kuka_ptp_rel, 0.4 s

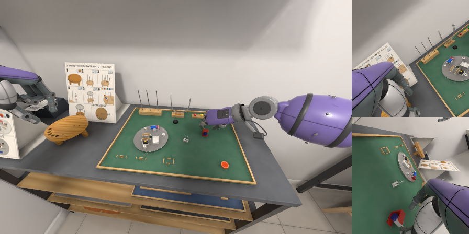R joints 112 59 -93 104 102 -33 -60, 563 -145 62, 47 8 -88, 6 99 12, 24, tips 15 20 124, 15 74 125, 6 43 74, -10 40 66. L joints 130 89 -69 124 90 -82 28, 421 332 250, 1 0 -100, -99 15 0, 16, tips 15 -25 124, 15 -69 126, 7 -44 74, -10 -40 66. Torso joints 386. Base. Head 0 39. Camera 186 0 427, 78 0 -63, 0 -100 0

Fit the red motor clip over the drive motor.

R: PTP_REL {A1 3.17, A2 -2.94, A3 -1.81, A4 10.81, A5 -45.09, A6 -9.62, A7 57.86}
R: GRIP(14.3)
R: SET_thumb({thumb_x -0.1, thumb_y 4.5, thumb_z 0.2})
R: SET_index({index_x 0.0, index_y -5.5, index_z 0.3})
